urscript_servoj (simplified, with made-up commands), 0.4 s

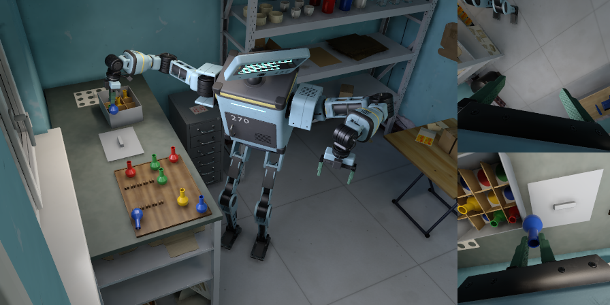R joints 120 120 -80 95 85 -95 14, 199 -735 203, 15 -13 -98, 64 77 0, 21. L joints 21 111 12 112 113 -91 25, 378 456 262, 0 0 -100, 0 100 0, 110. Torso joints 437. Base. Camera 1674 485 1376, -72 -27 -64, -38 93 3
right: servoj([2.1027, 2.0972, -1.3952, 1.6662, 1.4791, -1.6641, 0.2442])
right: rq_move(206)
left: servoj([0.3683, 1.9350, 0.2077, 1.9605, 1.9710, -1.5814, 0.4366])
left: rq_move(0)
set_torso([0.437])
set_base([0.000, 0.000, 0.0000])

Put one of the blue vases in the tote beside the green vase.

right: servoj([2.0940, 2.1079, -1.3621, 1.3491, 1.4489, -1.6541, -0.0849])
right: rq_move(255)
left: servoj([0.3661, 1.9352, 0.2072, 1.9605, 1.9701, -1.5804, 0.4364])
set_base([0.000, 0.000, 0.0003])
